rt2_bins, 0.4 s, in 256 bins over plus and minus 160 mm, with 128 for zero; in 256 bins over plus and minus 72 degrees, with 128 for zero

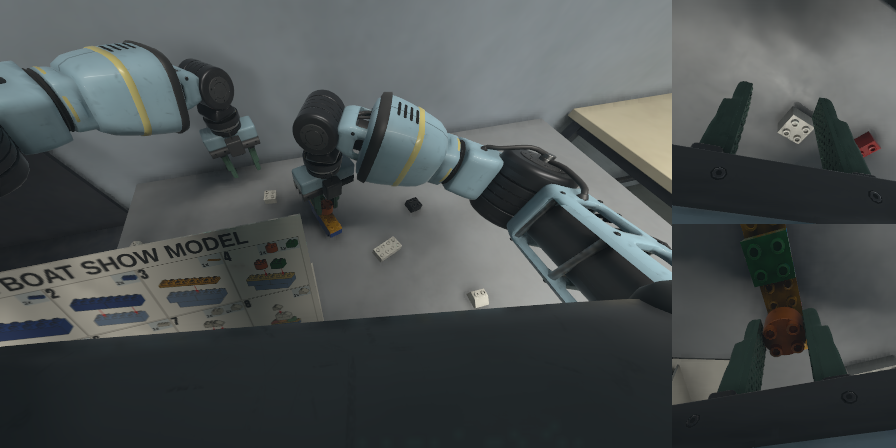R 498 -3 85, -1 0 -100, 42 -91 0, 31. L 638 201 79, 0 0 -100, 42 -91 0, 50. Base. Head -4 58. Camera 188 -5 501, 53 -4 -85, -7 -100 0

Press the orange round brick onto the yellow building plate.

0 128 128 115 128 128 128 254 128 128 128 128 128 128 139 128 128 128 128 128
